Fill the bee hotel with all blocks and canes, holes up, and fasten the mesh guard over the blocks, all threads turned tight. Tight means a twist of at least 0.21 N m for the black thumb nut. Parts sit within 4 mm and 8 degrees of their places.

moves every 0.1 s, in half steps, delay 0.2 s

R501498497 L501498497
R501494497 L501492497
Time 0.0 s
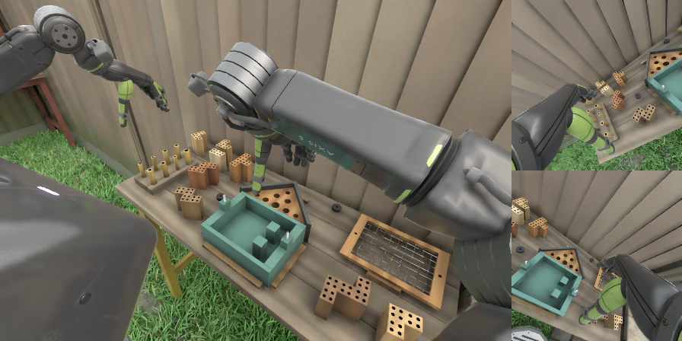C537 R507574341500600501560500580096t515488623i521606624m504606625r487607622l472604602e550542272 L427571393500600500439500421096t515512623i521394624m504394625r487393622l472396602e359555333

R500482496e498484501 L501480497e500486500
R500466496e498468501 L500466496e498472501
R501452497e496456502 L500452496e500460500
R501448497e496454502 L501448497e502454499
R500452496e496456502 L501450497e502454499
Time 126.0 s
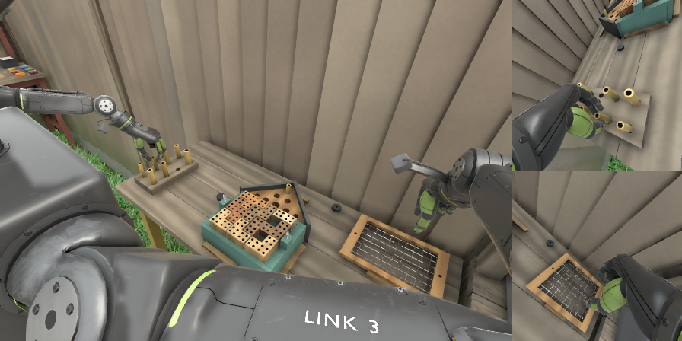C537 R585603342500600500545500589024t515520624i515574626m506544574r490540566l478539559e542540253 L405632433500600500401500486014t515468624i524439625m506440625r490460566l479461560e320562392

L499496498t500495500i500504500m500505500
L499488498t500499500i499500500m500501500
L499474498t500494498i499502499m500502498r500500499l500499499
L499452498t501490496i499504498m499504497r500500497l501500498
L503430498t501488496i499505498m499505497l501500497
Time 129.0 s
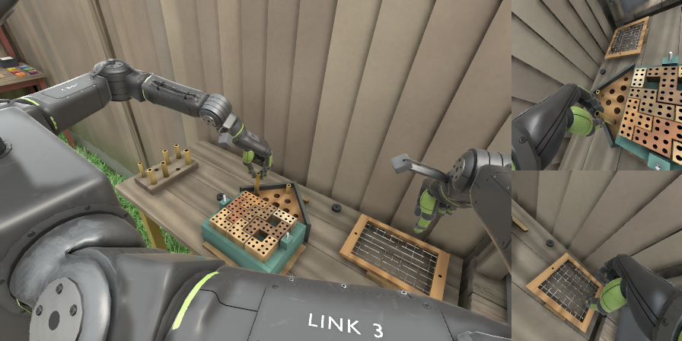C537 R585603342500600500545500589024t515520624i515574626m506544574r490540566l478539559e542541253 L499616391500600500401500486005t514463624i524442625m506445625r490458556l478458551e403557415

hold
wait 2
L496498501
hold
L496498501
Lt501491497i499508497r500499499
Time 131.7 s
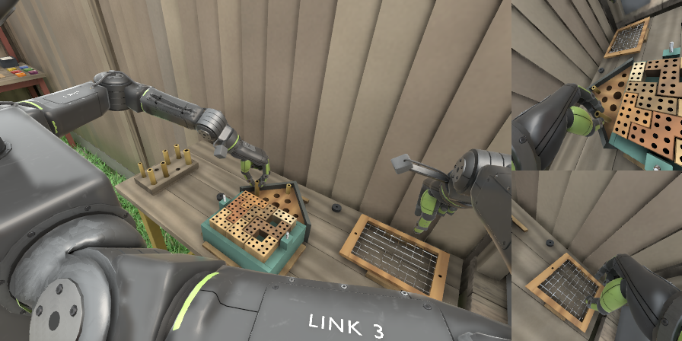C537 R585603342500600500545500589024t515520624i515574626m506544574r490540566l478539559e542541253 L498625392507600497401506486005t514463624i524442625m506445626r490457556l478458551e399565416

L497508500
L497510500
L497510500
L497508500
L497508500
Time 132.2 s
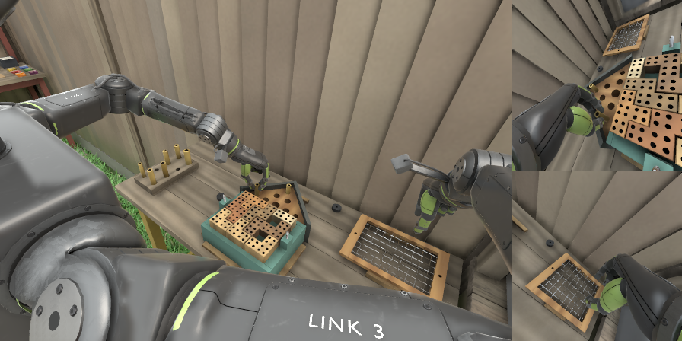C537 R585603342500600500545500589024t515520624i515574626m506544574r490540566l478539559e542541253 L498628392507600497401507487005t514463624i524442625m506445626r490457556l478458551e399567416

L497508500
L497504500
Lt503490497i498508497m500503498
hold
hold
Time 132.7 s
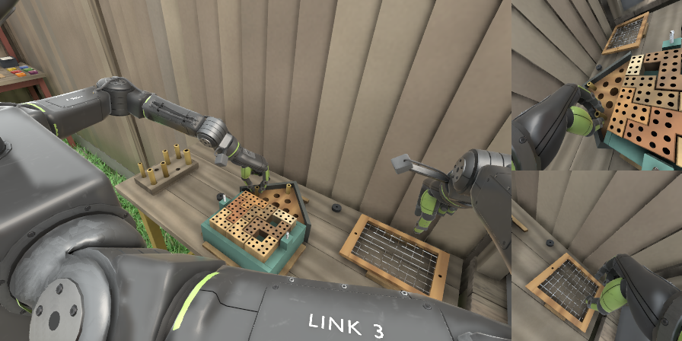C537 R585603342500600500545500589024t515520624i515574626m506544574r490540566l478539559e542541253 L498630392507600497401507487005t514463624i524442625m506446625r490457556l478458551e399568416

L497500500t501495499i499504499m500501500
Lt500499500i500501500m500500501
L497498500t500502500i500498500m500498500
L497492500t500504500i500496500m500496500e503488500
L497480500t500509500i500491500m500487500r500501502l500501501
L493464500t500514500i500485500m500483500r500501504l500501504
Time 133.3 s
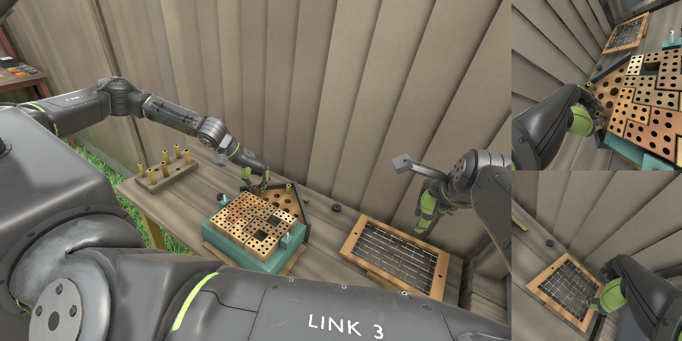C537 R585603342500600500545500589024t515520624i515574626m506544574r490540566l478539559e542541253 L498629392507600497401507487011t514467624i524439625m506443625r490457556l478458551e399567416

L468450511t500511500i499490500m500487500r500503504l500501503
L438442521501500502500r500501505l501501505
L411458531
L393482540500500503500t501500500r500500502l500500503e395482506
L383500544501500504500r500500502l500500502e384488499
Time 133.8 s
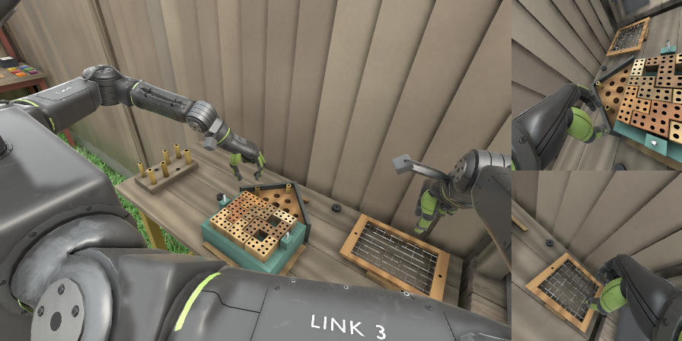C537 R585603342500600500545500589024t515520624i515574626m506544574r490540566l478539559e542541253 L487618396507600498401506486036t514479624i523427625m506428625r490459562l479460556e386560418

L383506544r500500502l500500502e384492489
L385510540501500504500r500500502
L387508542r500500502
L387510542501500504500r500500502
L385510543l501501501
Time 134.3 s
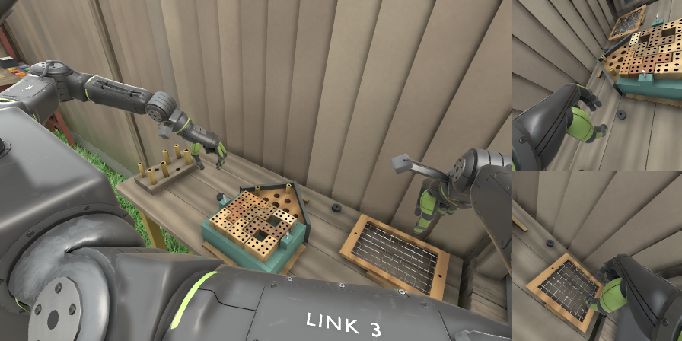C537 R585603342500600500545500589024t515520624i515574626m506544574r490540566l478539559e542541253 L455620409504600499401504486036t515479624i523427625m506428625r490460565l478460559e354559414

L385508543501500504500
L387508542
L399508538
L414506532502502503500
L440504523
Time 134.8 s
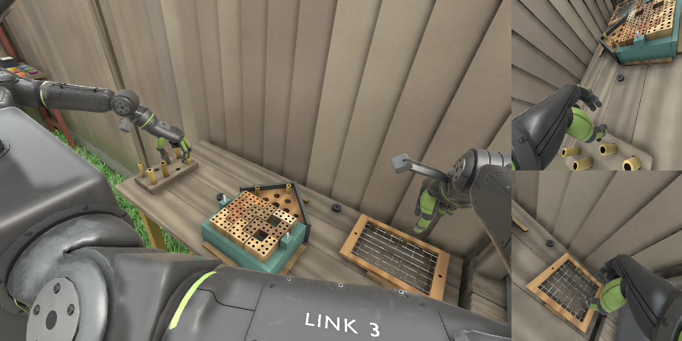C537 R585603342500600500545500589024t515520624i515574626m506544574r490540566l478539559e542541253 L425623421502600500401502486036t515478624i523427625m506428625r490460566l479461560e328561399

L466502511
L485500504498500501500
hold
hold
hold
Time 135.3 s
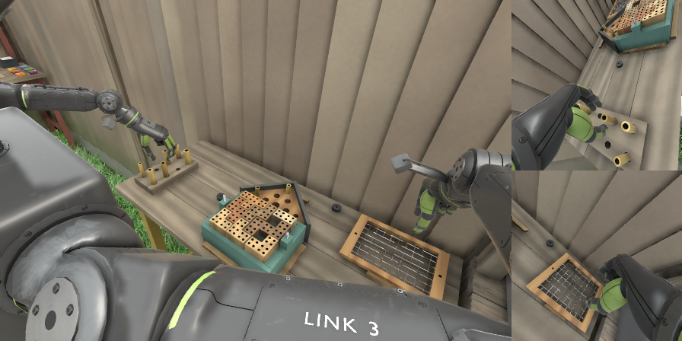C537 R585603342500600500545500589024t515520624i515574626m506544574r490540566l478539559e542541253 L416624424500600500401500486036t515478624i523427625m506428625r490460566l479461560e323561394

hold
hold
hold
L502498499
hold
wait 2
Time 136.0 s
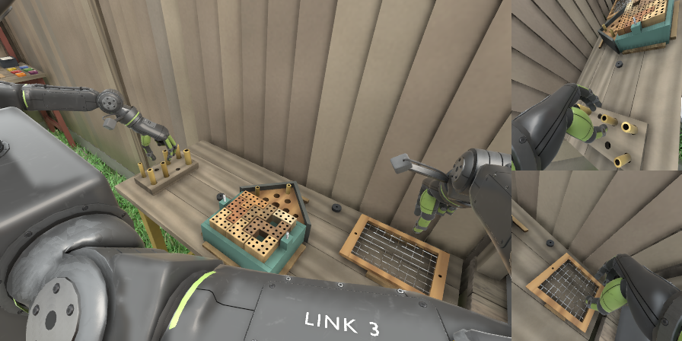C537 R585603342500600500545500589024t515520624i515574626m506544574r490540566l478539559e542541253 L416624424500600500401500487036t515478624i523427625m506428625r490460566l479461560e323561395

L497518500t500495500i500505500m501505500
L497538500
L497538500i500505500m500505500
L498528501t500496500i500505500m500505500
L499514498t500496500i500505500m500505500
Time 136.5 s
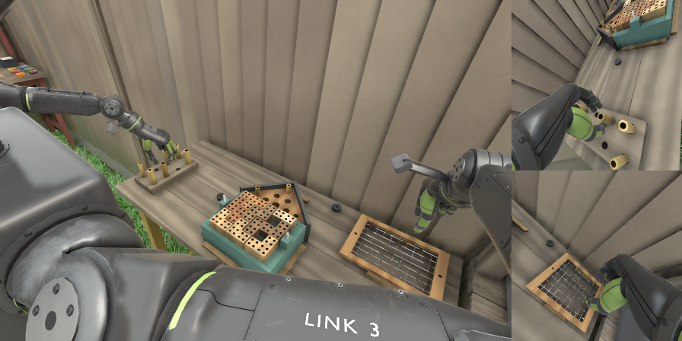C537 R585603342500600500545500589024t515520624i515574626m506544574r490540566l478539559e542541253 L416630424500600500401500487027t515474624i523432625m507432625r490460566l479461560e324562396

L499504498t500496500i500505500m500505500
Lt500496500i500505500m500505500
Lt500496500i500505500m500505500
Lt500496500i500505500m500505500
L499496498t500501500i500501500m500506500
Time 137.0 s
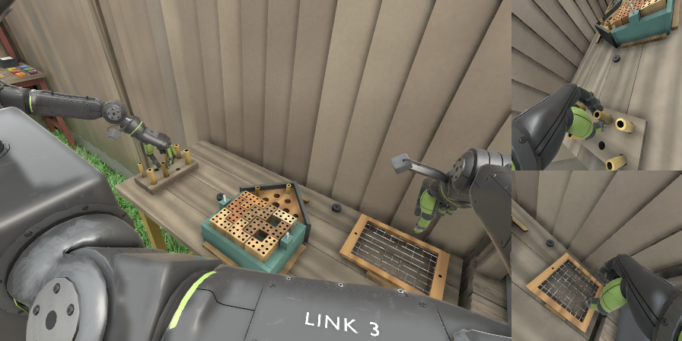C537 R585603342500600500545500589024t515520624i515574626m506544574r490540566l478539559e542541253 L416632425500600500401500487015t515469625i524439626m506440626r490460566l479461560e325563396

L499486498t500496499i500502499m500502499
L499474498t500491497i499504498m500502498r500500498l500499498
L502452496t501489497r500500497l500500497
L514434492l501500497
L544432479i499505499m499504499r500500497l501500497
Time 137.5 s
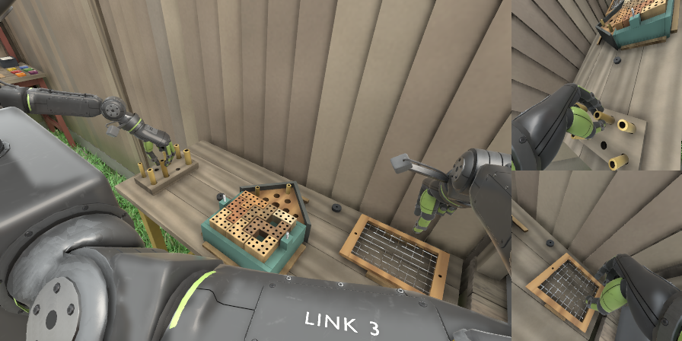C537 R585603342500600500545500589024t515520624i515574626m506544574r490540566l478539559e542541253 L417624424500600500401500486012t515468624i524440625m507441625r490460564l479461558e324562395

Re501502502 L578440467m499504498r500500497e548480544
L601456458l500500498
L608470454i499506498m500504498r500500497l500500498
L610480450t501491498l500500498
L610482450r500499497l500499498
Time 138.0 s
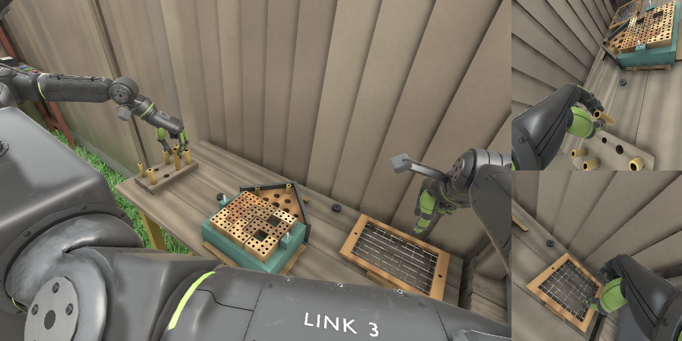C537 R585603342500600500545500589024t515520624i515574626m506544574r490540566l478539559e542541253 L438613416500600500401500487012t515468624i524440626m506442625r490460560l479461555e338557407

L609482452l500499498e612476544
L607482453t501490497r499499498
L609480452t501489497i499506498r499499498l500499499
L609482452l500499499
L610482453t501488497i499507498r500499499e624486503
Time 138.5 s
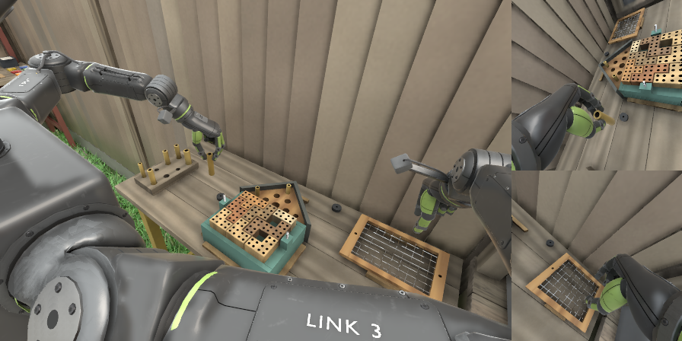C537 R585603342500600500545500589024t515520624i515574626m506544574r490540566l478539559e542541253 L472608401499600500401499487011t515468624i524441626m506442625r490459557l479459552e370552417

L607484453r500498499l500499499e623484491
L607492453e617492483
L601504455m500505498e609502476
L575528467
L543550481
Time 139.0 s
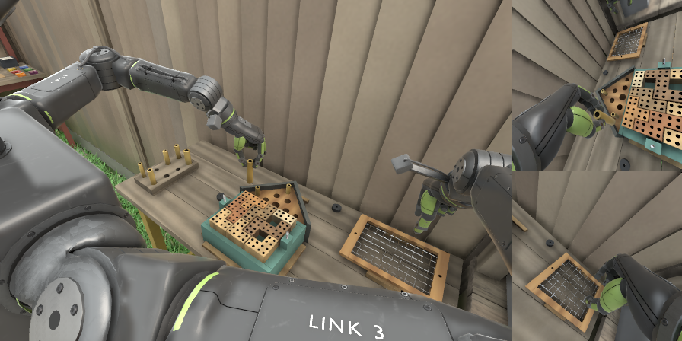C537 R586603341500600500545500589024t515520624i515574626m506544574r490540566l478539559e542541252 L501607388500600500401500487011t515467624i524440626m506442625r490457556l478458551e403549414

L515546494
L500530500
L496512501
L497502500
hold
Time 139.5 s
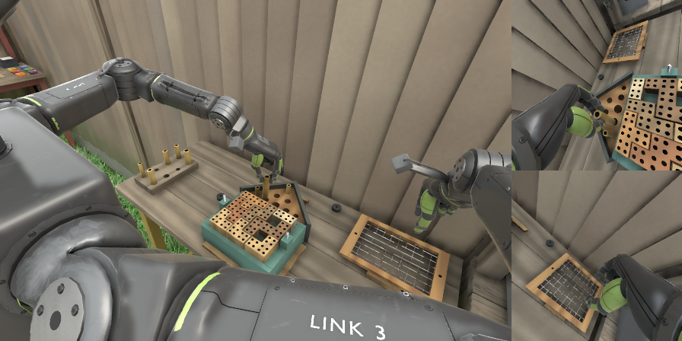C537 R585603342500600500545500589024t515520624i515574626m506544574r490540566l478539559e542541252 L505616387500600500401500486011t515467624i524440626m506442625r490457556l478458551e410555412

hold
hold
hold
hold
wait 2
L496496501
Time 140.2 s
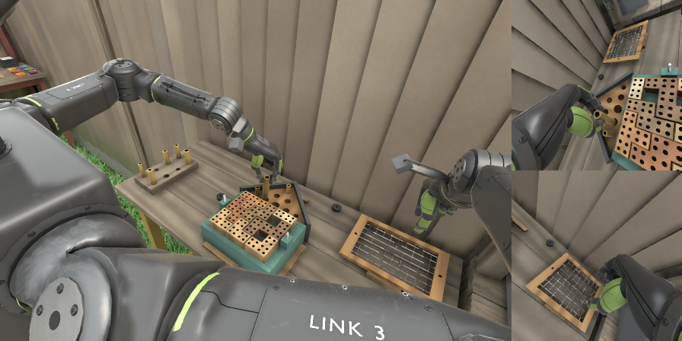C537 R585603342500600500545500589024t515520624i515574626m506544574r490540566l478539559e542541252 L505616387500600500401500487011t515467624i524440626m506442625r490457556l478458551e410555412

hold
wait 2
L497500500499500498500
L496504501495500496500
L496508501494500495500
L496510501
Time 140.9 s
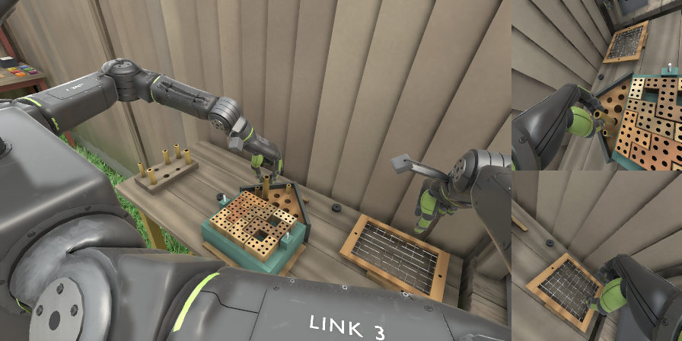C537 R585603342500600500545500589024t515520624i515574626m506544574r490540566l478539559e542541252 L505616387501600498401501487011t515467624i524440626m506442625r490457556l478458551e409556413

L497510500
L497510500
L497508500
L497508500
L497510500
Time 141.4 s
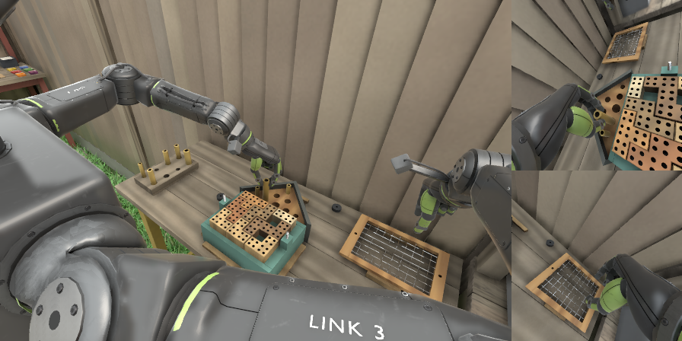C537 R585603342500600500545500589024t515520624i515574626m506544574r490540566l478539559e542541252 L505620387503600497401502487011t515467624i524440626m506442625r490457556l478458551e408559413

L497510500i498508497m500504498
L497508500
L497508500
L497510500
L497510500
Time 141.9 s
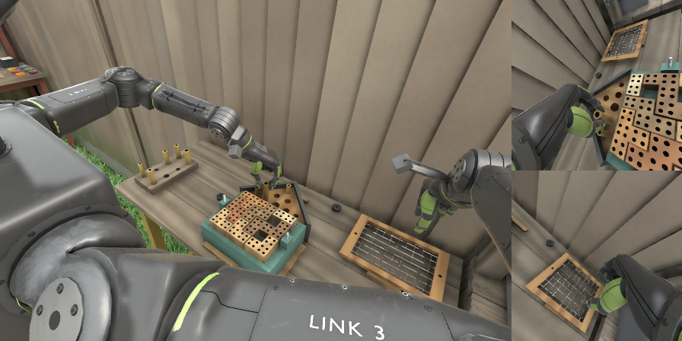C537 R585603342500600500545500589024t515520624i515574626m506544574r490540566l478539559e542541252 L505623387503600497401502487011t515467625i524441626m506442625r490457556l478458551e409561413

L497510500
L497508500
L496508501
L496508501e506498498
L497510500e506498498
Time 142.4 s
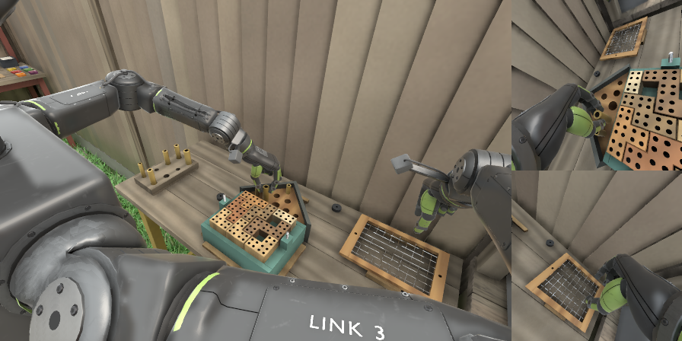C537 R585603342500600500545500589024t515520624i515574626m506544574r490540566l478539559e542541252 L505626387503600497401502487011t515467625i524441626m506442625r490457556l478458551e409563413

Re500492507 L497508500e503506498
L497508500
L497508500
L496512498
L497510500
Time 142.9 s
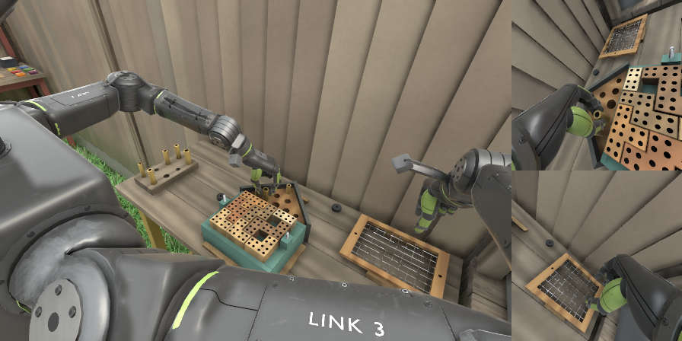C537 R585603342500600500545500589024t515520624i515574626m506544574r490540566l478539559e541540253 L505629387503600497401502487011t515467625i524441626m506442625r490457556l478458551e409564413

Lt501488496m500503499
L497500500
hold
hold
Lt501492498i499505498m500502499
L497500500t500498500i500501500m500501500
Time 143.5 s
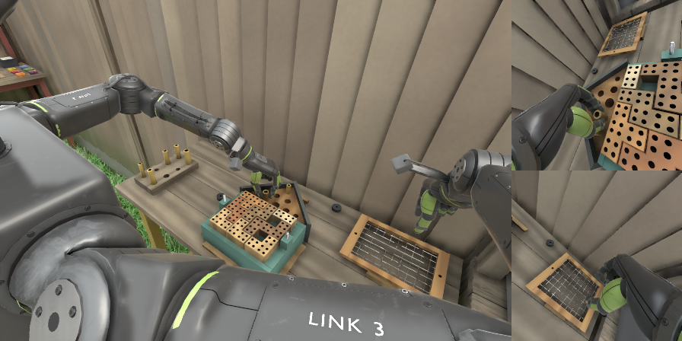C537 R585603342500600500545500589024t515520624i515574626m506544574r490540566l478539559e541540253 L505631387503600497401502487013t515468625i524440626m507441625r490457556l478458551e409565413

L497498500t500502500i500499500m500499500
L497494500t500504500i500496500m500496500
L497480500t500506500i500493500m500492500r500501501l500500501
L493464500t500511500i500488500m500486500r500502504l500502504
L469446505500504500500t500508500i500491500m500490500r500501503l500501503
L442436513500508500500r500502506l500501504
L412452523500512500500t500501500r500501504e418466521
L390476530501516502500r500500504l501502504e397478519
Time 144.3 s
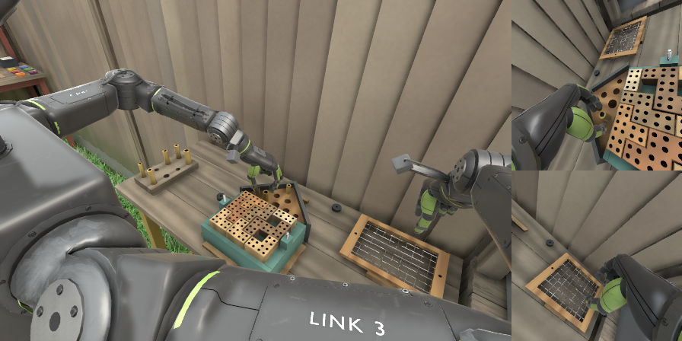C537 R586603342500600500545500589024t515520624i515574626m506544574r490540566l478539559e541540253 L501622388502600497401502489036t515479625i524428626m507428625r490458559l478459554e402559415

L381492531501518502500r500499503e381494514
L380500530501520502500r500500502l501501503e381500504
L380504530501520502500r500500502e378500494
L380504530501520502500r500501501e382504483
L378504531501522502500r500501501l500500501e383510473
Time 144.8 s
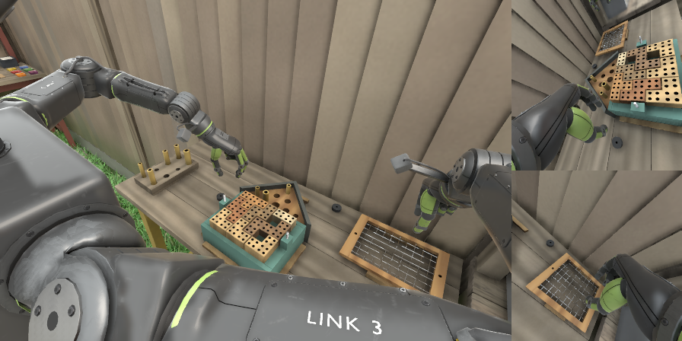C537 R585603342500600500545500589024t515520624i515574626m506544574r490540566l478539559e541540253 L471617397502600498400502504037t515479625i524427626m507428625r490459565l479461559e370556418

L379504532501522502500
L379506532500520503500
L378504531500520503500
L380504530501520502500
L381506531500518500500
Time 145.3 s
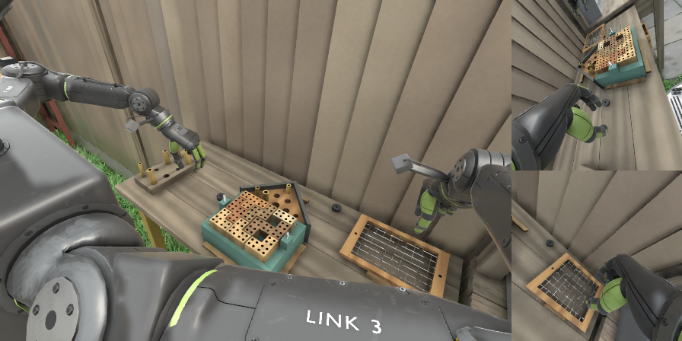C537 R585603342500600500545500589024t515520624i515574626m506544574r490540566l478539559e542540253 L439619406500600499403501523037t515479625i524427626m507428625r490460566l478461560e338559407

L388508531500516500500
L399512525501512502500
L436516515501508502500
L472520506
L492514503
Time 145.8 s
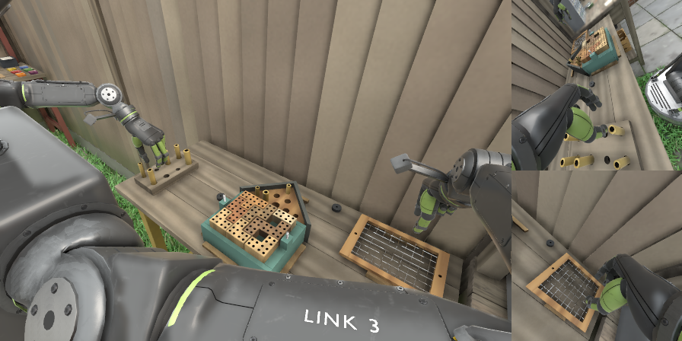C537 R585603342500600500545500589024t515520624i515574626m506544574r490540566l478539559e542540253 L410621413501600500407501537037t515479625i524427626m507428625r490460566l478461560e321561392

hold
hold
L498498497
hold
hold
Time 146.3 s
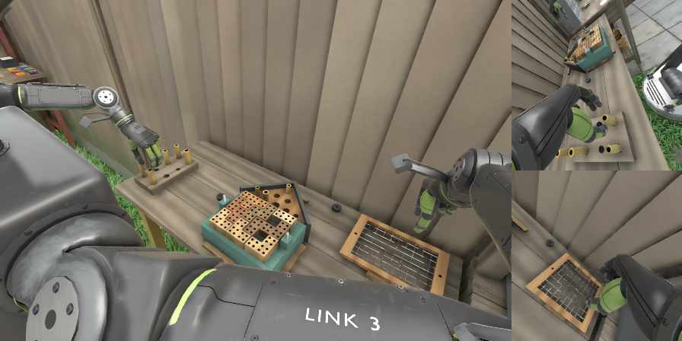C537 R585603342500600500545500589024t515520624i515574626m506544574r490540566l478539559e542540253 L408624414500600500407500538037t515479625i524427626m507428625r490460566l478461560e321561392

hold
hold
L502498499
hold
hold
L499500498
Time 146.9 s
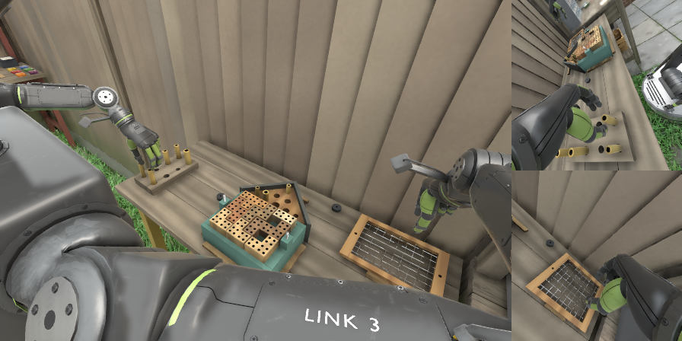C537 R585603342500600500545500589024t515520624i515574626m506544574r490540566l478539559e542540253 L408623414500600500407500538037t515479625i524427626m507428625r490460566l478461560e321561393

hold
hold
L497518500t500494500i500506500m500505500
L497536500
L497536500t500494500i500506500m500505500
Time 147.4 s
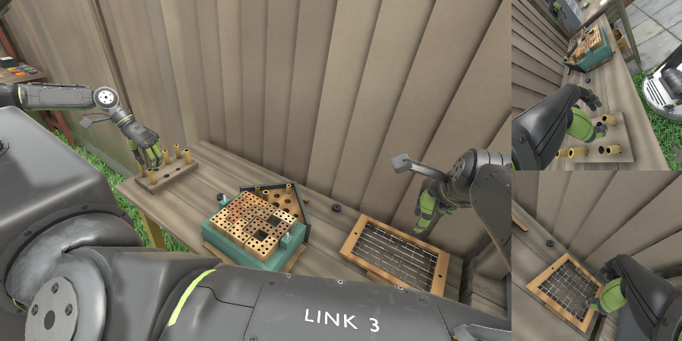C537 R585603342500600500545500589024t515520624i515574626m506544574r490540566l478539559e542540253 L408625414500600500407500538035t515478625i524428626m507428625r490460566l478461560e322561393

L497528500t500495500i500506500m500505500
L497514500t500495500i500506500m500505500
L499504498t500495500i500506500m500505500
Lt500495500i500506500m500505500
Lt500495500i500506500m500505500
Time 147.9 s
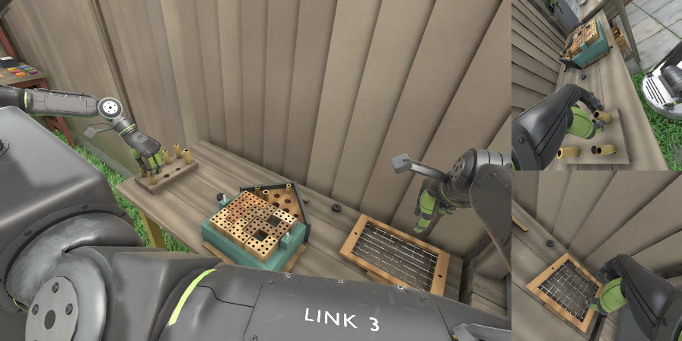C537 R585603342500600500545500589024t515520624i515574626m506544574r490540566l478539559e542540253 L408632414500600500407500538016t515469625i524439626m507438625r490460566l478461560e323562394

Lt500500499i500501500m500505500
L499496498t500495498i499503498m500501499
L499486498t501490497i499505498m499502498r500500498l501500498
L499474498t501487497i499506498m499503498r500500497
L502452499l501500497
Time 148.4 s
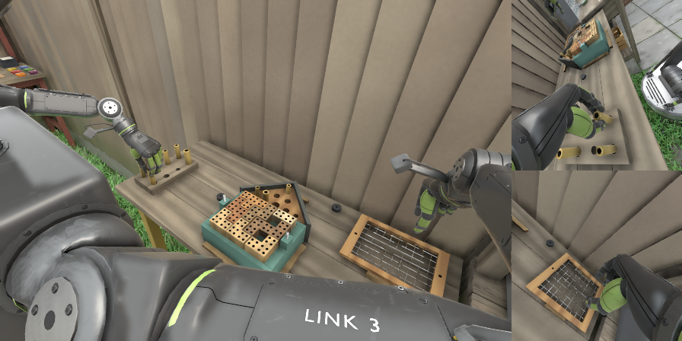C537 R585603342500600500545500589024t515520624i515574626m506544574r490540566l478539559e542540253 L408631414500600500407500538013t515468624i524441626m506440625r490460566l479461559e322562394

L508432497m500505498r500500497l501500497
L537422490i498507498r500500497
L568426484r500500497l500500498
Re500500503 L596444481r500500497l500500498e563482558
L609464476l500500498
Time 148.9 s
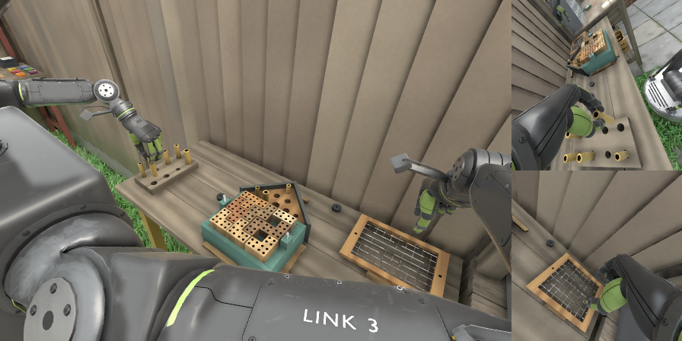C537 R585603342500600500545500589024t515520624i515574626m506544574r490540566l478539559e542540253 L416614412500600500407500538011t515467624i524441626m506440625r490460561l479461555e325561397

L614478475t502489497r500499497l500499498
L615488474500500500500l500499498
L615492474
L614494472e613482541
L615496474r499499499l500499499e615482531
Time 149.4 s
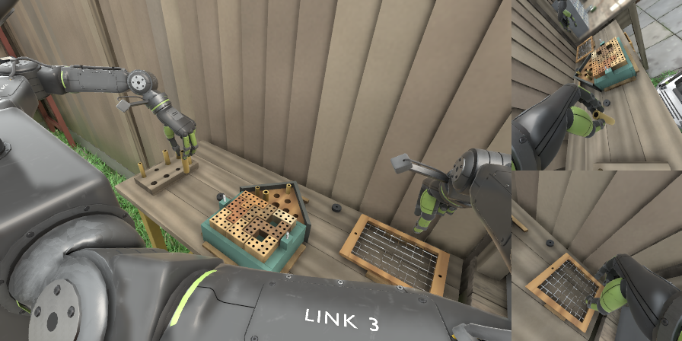C537 R585603342500600500545500589024t515520624i515574626m506544574r490540566l478539559e541540253 L448608406499600500407499538011t515467624i524441626m506440625r490459557l479460552e352556413

L614496475e616486521
L614496475e618492512
L615494477r500498499l500499499e614494502
L615496474e617498493
L614496475e617500483
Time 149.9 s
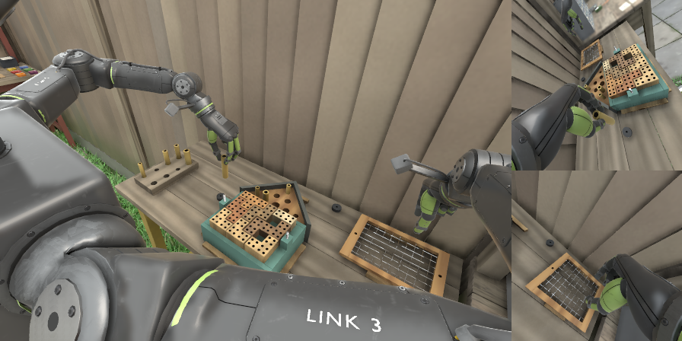C537 R585603342500600500545500589024t515520624i515574626m506544574r490540566l478539559e541540253 L481608399499600500407499538011t515467624i524441626m506440625r490458556l478459551e384552418

L612500476e615506474
L606506478e608514467
L585524484e588522467
L559538489
L528538494
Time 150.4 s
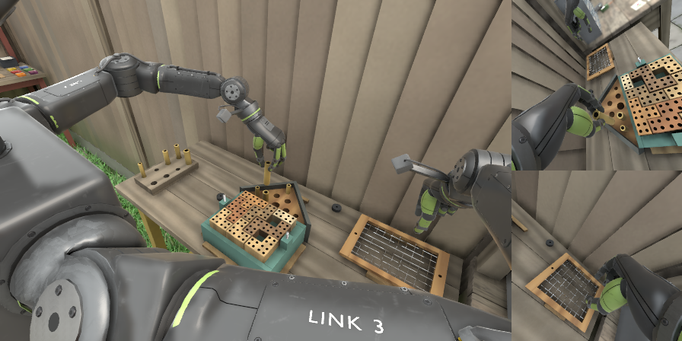C537 R586603341500600500545500589024t515520624i515574626m506544574r490540566l478539559e541540253 L510610392499600500407499538011t515467624i524441626m506440625r490457556l478458550e414554410

L504524499
L494512502
hold
hold
hold
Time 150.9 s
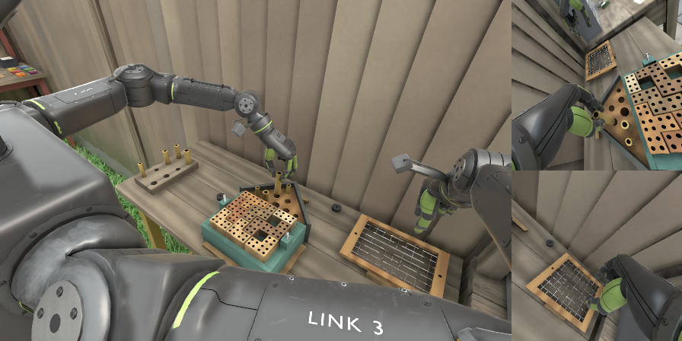C537 R585603342500600500545500589024t515520624i515574626m506544574r490540566l478539559e541540253 L514616391500600500407500538011t515467624i524441626m506440625r490457556l478458550e418558409

hold
L497498500
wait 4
L494498499
hold
L496496501
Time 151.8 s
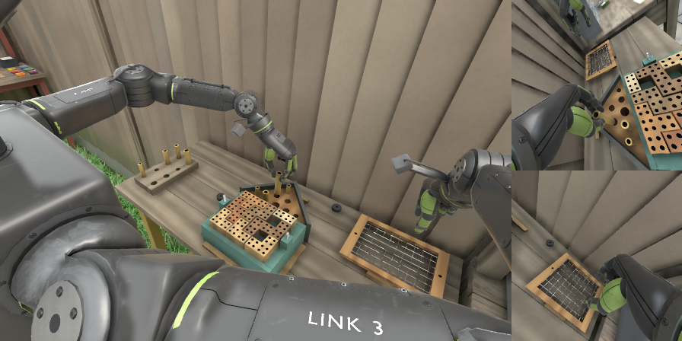C537 R585603342500600500545500589024t515520624i515574626m506544574r490540566l478539559e541540253 L514616391500600500407499538011t515467624i524441626m506440625r490457556l478458550e418558409

hold
hold
hold
L496502498497500500500
L494506499496500498500
L496508501496500498500
